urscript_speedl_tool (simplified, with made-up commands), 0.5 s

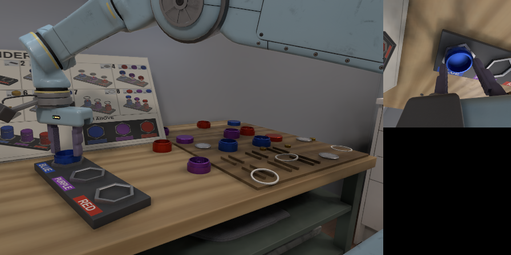R -278 159 503, 0 100 0, 96 0 -27, 44. Base. Camera 206, 1 21 98, 100 -2 0

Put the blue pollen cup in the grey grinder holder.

speedl(in_tool([0.000, -0.002, -0.008, 0.00, 0.01, 0.00]), a=5)
rq_move(131)
set_base([0.000, 0.000, 0.000])
